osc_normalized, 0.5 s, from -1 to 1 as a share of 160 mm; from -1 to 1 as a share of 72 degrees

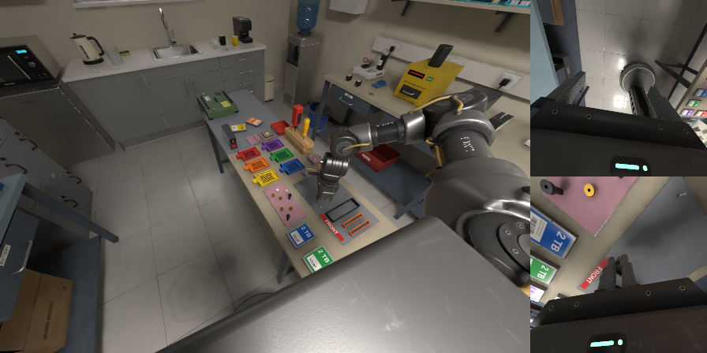R 404 -393 78, 0 1 -100, 86 -50 0, 11. L 477 415 438, 0 0 -100, 0 -100 0, 110. Base. Camera 121 -31 702, 59 -25 -77, -39 -92 0

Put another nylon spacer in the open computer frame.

[0.017, -0.707, -0.016, 0.000, 0.000, 0.000, 0.86, 0.000, 0.000, 0.000, 0.000, 0.000, 0.000, -1.00, 0.000, 0.000, 0.000]
